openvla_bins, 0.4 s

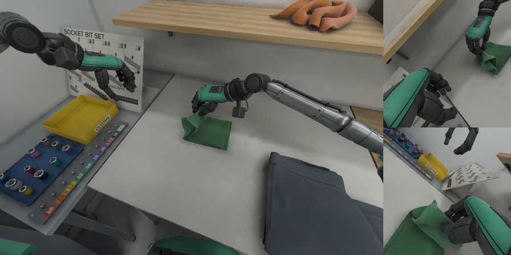R 32 -54 566, -22 50 84, -90 -43 2, 0, tips 20 46 122, 22 61 127, 3 54 124, -13 51 122, -28 53 109. L -203 -105 459, 7 60 79, -64 64 -43, 33, tips 15 -23 125, 21 -71 125, 4 -71 125, -12 -72 122, -27 -74 109. Base. Head 8 42. Camera 1286, -2 -65 -76

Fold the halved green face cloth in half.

150 140 130 131 114 134 0 128 129 127 128 127 128 128 128 128 128 127 128 128 127 128 128 128 128 128 128 128 89 128 128 128 128 128 128 128 128 128 128 128 128 128 128 128 128 128 128 128 128
